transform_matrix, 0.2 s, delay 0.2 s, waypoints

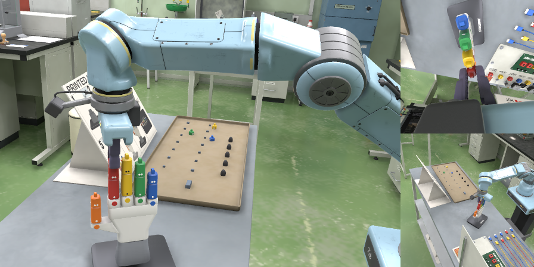R 704 155 1135, 2 -3 -100, -48 88 -3, 15. Base. Camera 462 742 1430, 14 -92 -37, -98 -18 7
matrix: -0.877 -0.479 0.023 0.704 -0.480 0.877 -0.027 0.155 -0.007 -0.034 -0.999 1.135; gripper: 0.015
base: 0.000 0.000 0.000

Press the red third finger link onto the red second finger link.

matrix: -0.877 -0.481 0.010 0.704 -0.481 0.876 -0.021 0.155 0.001 -0.023 -1.000 1.139; gripper: 0.000
